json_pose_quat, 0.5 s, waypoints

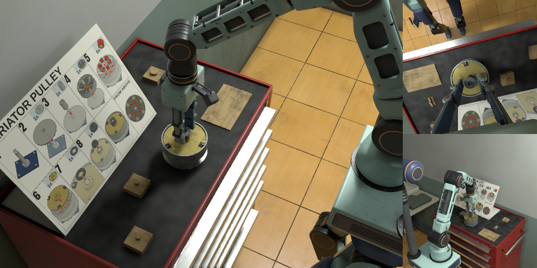R 488 127 111, 0 0 -100, -2 100 0, 40. Base. Camera 89 809 1085, 29 -55 -78, -89 -46 0
{"arm": {"position": [0.488, 0.127, 0.111], "rotation": [0.001, -0.012, 1.000, 0.002], "gripper": 0.040}, "base": [0.000, 0.000, 0.000]}

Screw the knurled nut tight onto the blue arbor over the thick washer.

{"arm": {"position": [0.489, 0.127, 0.110], "rotation": [0.000, -0.011, 1.000, 0.001], "gripper": 0.017}, "base": [0.000, -0.001, 0.001]}
